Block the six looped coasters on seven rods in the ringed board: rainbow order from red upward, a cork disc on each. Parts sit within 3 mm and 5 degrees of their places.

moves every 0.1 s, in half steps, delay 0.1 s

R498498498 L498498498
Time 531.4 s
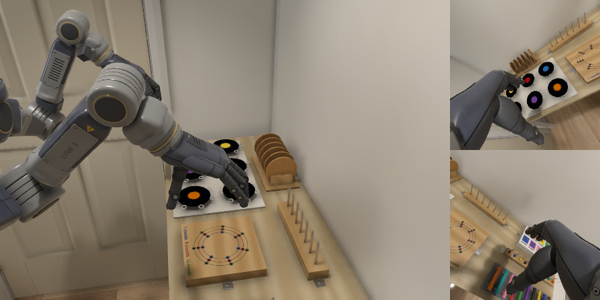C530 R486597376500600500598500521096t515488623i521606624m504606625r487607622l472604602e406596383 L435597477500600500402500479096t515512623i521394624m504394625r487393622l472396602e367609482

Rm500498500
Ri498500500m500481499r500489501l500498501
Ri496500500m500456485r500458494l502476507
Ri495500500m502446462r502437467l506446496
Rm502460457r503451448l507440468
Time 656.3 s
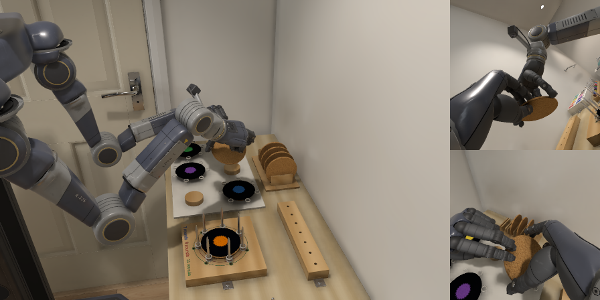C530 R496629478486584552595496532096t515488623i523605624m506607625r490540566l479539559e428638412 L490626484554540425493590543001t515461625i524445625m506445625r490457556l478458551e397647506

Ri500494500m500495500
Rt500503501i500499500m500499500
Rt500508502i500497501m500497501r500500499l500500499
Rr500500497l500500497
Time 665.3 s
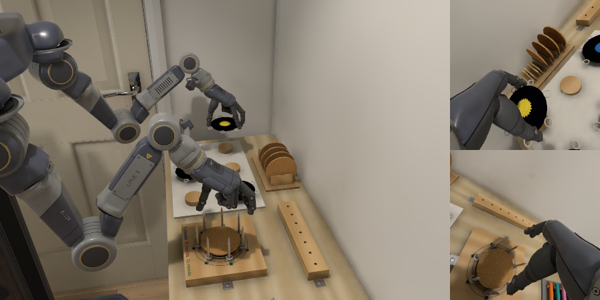C530 R495635414504600499600496493096t515488623i524604625m506606626r490541566l479539560e421644398 L493640532501600500401501517094t515508624i524400626m506398625r491459559l479460554e409636524

R536488409499500488500 L493496399500510502500
R536490411499500488500 L495498397500510502500
R536490411499500488500 L495500397500510500500
R536490411499500488500 L495498399500508500500
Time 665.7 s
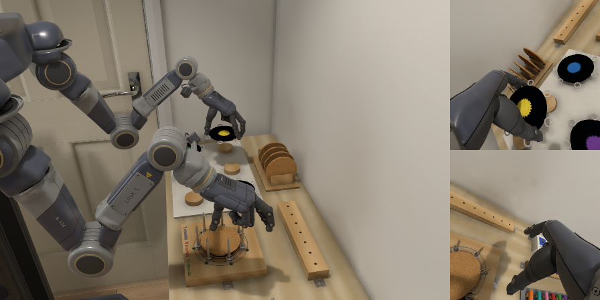C530 R504633394512599499599488493096t515488623i524604625m506606626r490541566l479539560e423644393 L492639510500600500403500525094t515508624i524400626m506398625r491459559l479460554e410638518

R533492417499500490500 L493498399498508500500
R528492426499502490500 L493498397498510500500e510502481
R521492444499502492500 L495500397500510500500e514498483
R513494463499500494500 L495498399500508500500
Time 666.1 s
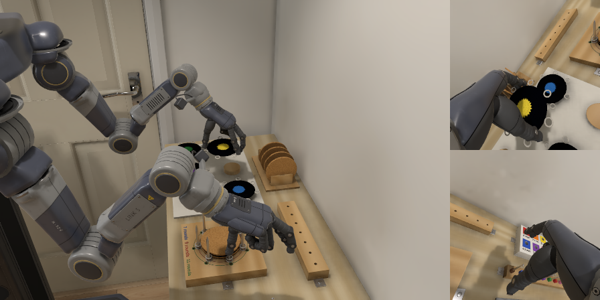C530 R511631378519598498598481493096t515488623i524604625m506606626r490541566l479539560e426643390 L491639487500600500405500531094t515508624i524400626m506398625r491459559l479460554e412639513

R506498482 L495498399500508500500
L495498399498508500500
L492500401498508500500
L492500401500510498500
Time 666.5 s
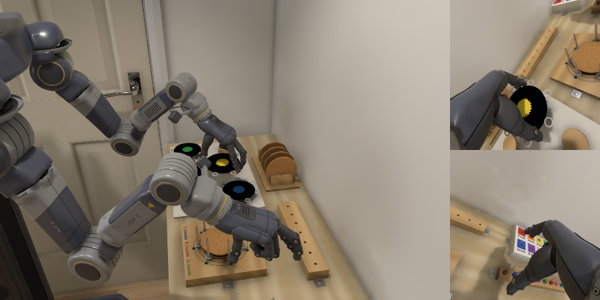C530 R512631375520598498598479493096t515488623i524604625m506606626r490541566l479539560e426643389 L490639464499600500407500537094t515508624i524400626m506398625r491459559l479460554e417638507

L495498399500510498500
L495498399498508500500
R498498500 L493498399498508500500t500492502i500498500r499499499
L492498401500510500500
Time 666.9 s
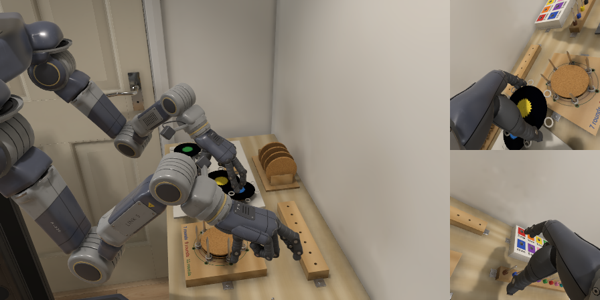C530 R512631375520598498598479493096t515488623i524604625m506606626r490541566l479539560e426643389 L490639442500600500410500543094t515508624i524400626m506398625r490459559l479460554e424634499

L494498405500508500500
L493500413498508498500t499493501i500501500m500505500
L494506429498508498500
L496514449
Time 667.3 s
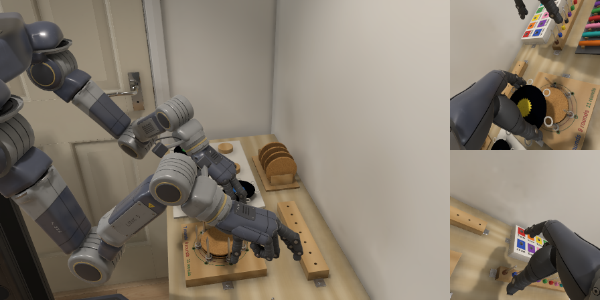C530 R512631375520598498598479493096t515488623i524604625m506606626r490541566l479539560e426643389 L489640422500600500413500549094t515507624i524399626m506397625r490458559l479460554e429630490

L497522470500502500500m500507501e505496492
L497526488
L498516498
hold
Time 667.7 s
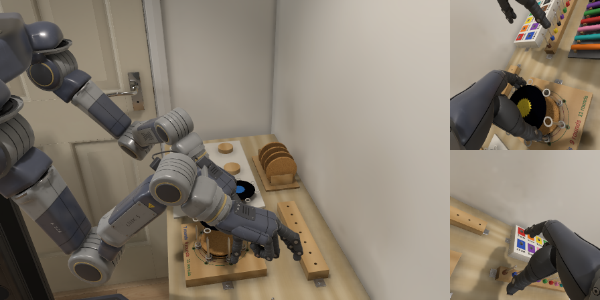C530 R512631375520598498598479493096t515488623i524604625m506606626r490541566l479539560e426643389 L489645418500600500413500550094t514507624i524399626m506398625r490458559l479460554e429630489

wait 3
R498498504 L498500504
L497500506
R498498504
hold
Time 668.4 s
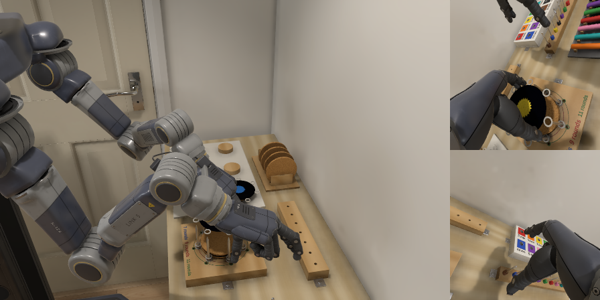C530 R512631375520598498598479493096t515488623i524604625m506606626r490541566l479539560e426643389 L489645418500600500413500550094t514507624i524399626m506398625r490458559l479460554e428630489

hold
L496508500
L496520500500502500500
L496528502
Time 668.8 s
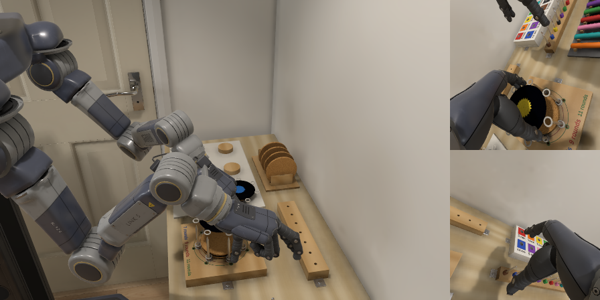C530 R512631376520598498598479493096t515488623i524604625m506606626r490541566l479539560e426643389 L488647418500600500414500550094t514507624i524399626m506398625r490458559l479460554e427631490

L498532502
L498540502t501494502
L498546502
L498542502
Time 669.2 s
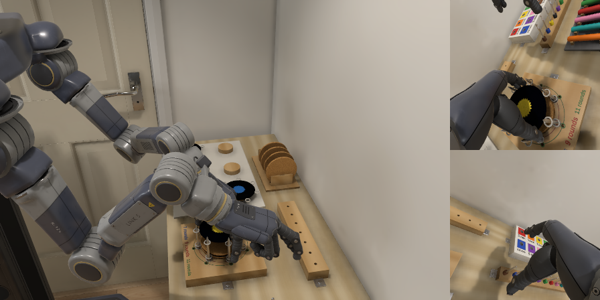C530 R512631376520598498598479493096t515488623i524604625m506606626r490541566l479539560e426643389 L488656418500600500414500551094t515508624i524400626m506398625r490458559l479460554e424634491

L498534502t500495501m500505501
L498520502t499498500m500502500
L498508502t499501500i500499500m500499500
Lt500502500i500498500m500498500
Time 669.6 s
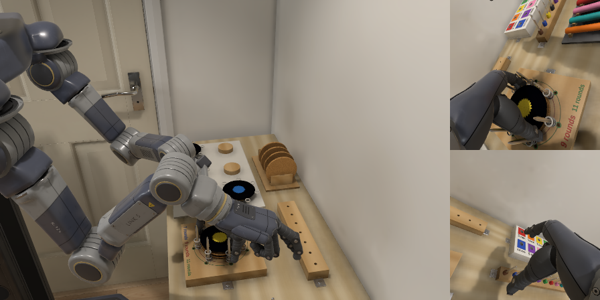C530 R512631376520598498598479493096t515488623i524604625m506606626r490541566l479539560e426643389 L488661418500600500414500551096t515509624i524399626m506397625r490458559l479460554e422636491

L498498500t500503499i500496499m500497500
L502498498t500503499m500497500
L504498498i500498499r500500502l500500502
Lr500500503l500501504
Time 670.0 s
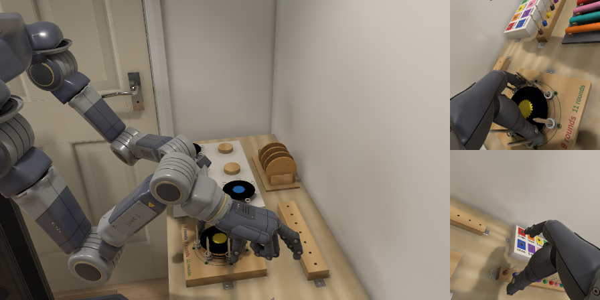C530 R512631376520598498598479493096t515488623i524604625m506606626r490541566l479539560e426643389 L489661418500600500414500551096t515512623i524396625m506394625r490458559l479460554e422636491

Li500498499r500500504
L498498500l500501504
Lr500500502l500500502
Lr500500502
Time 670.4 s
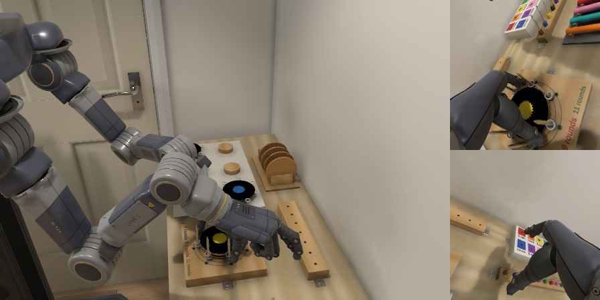C530 R512631376520598498598479493096t515488623i524604625m506606626r490541566l479539560e426643389 L489661418500600500414500551096t515513623i523398626m506394625r490458564l478461559e422635491

Lt500499500l501500501
L498488502r500501501
L498470502r500501501
L498454502t500498501i500498499m500502500
L498444502r500501501
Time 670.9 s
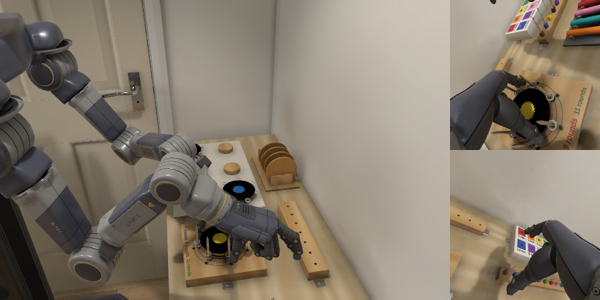C530 R512631376520598498598479493096t515488623i524604625m506606626r490541566l479539560e426643389 L489657418500600500414500551096t515512623i523398626m506394625r490459565l479461560e424634490

L498440502t500496501m500501500
L496440502t500492502i500499500m500502500r500500499l500500499
L499444508t500497500m500503500r500500501l500500499
L504450520500502498500t500498500i501500499m500505500r500500501l500500501
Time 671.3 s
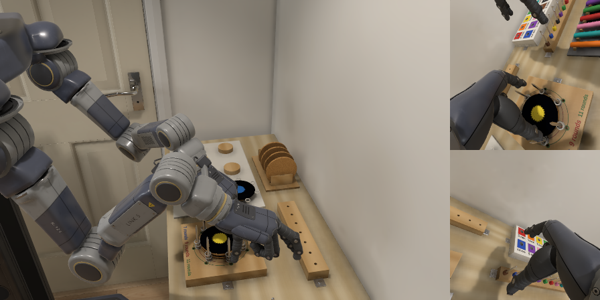C530 R512631376520598498598479493096t515488623i524604625m506606626r490541566l479539560e426643389 L489644418500600500414500551093t515506625i523400626m506396625r490460565l479461559e429630489

L507464533503506494500t500498499m500505500r500500501l500500501
L508482543503512490500i500502499m500505500
L510494551503518488500t500496500i500504500m500505500
L513498559505520488500t500497500i500505500m500505500e488510545
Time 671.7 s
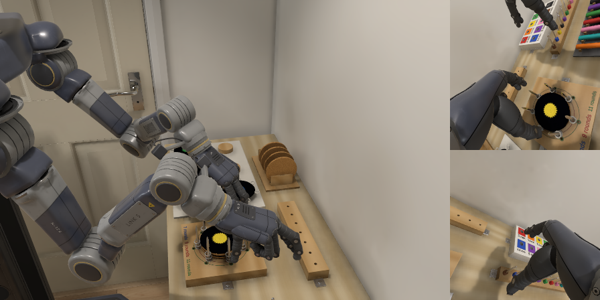C530 R512631375520598498598479493096t515488623i524604625m506606626r490541566l479539560e426643389 L491638426505600501417504556086t515503624i524402625m506403625r490460566l479461560e429630494

L514498565505518488500t500495500i500505500m500505500
L516500568503518488500i500504500m500504500
L516500568503518488500t500495500i500505500m500505500
L516498566505518486500i500501500m500501500
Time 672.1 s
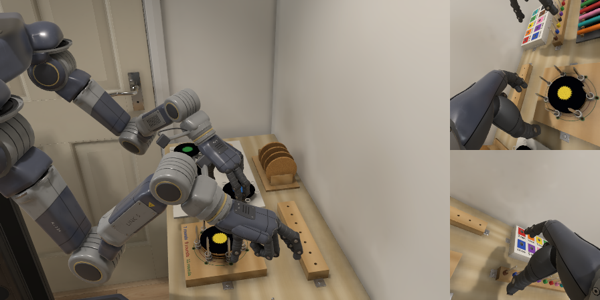C530 R512631376520598498598479493096t515488623i524604625m506606626r490541566l479539560e426643389 L496638440515599503427509568075t515498624i524408625m506408625r490460566l478461560e424633503

L516498566505518486500t500492501i500503500m500503500r500500498l500500498
L514498567503518488500t500499500i500499500m500501500r500500499l501500500
L514498567503518488500t500496500i500502500m500503500r500500499l501500499
L516498566505518486500t500499500i500503500m500503500r500500501l500500501
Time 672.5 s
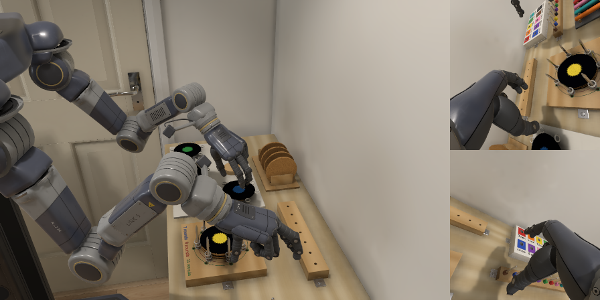C530 R512631376520598498598479493096t515488623i524604625m506606626r490541566l479539560e426643389 L500638454525597503438513578067t515493625i524410625m506411625r490460565l479461559e420635510

L516500566505518486500t500496500i500510500m500505500
L516500568505518488500t500496500i500505500m500505500
L516498568505518488500t500496500i500505500m500505500
L514498567505518488500t500496500i500505500m500505500
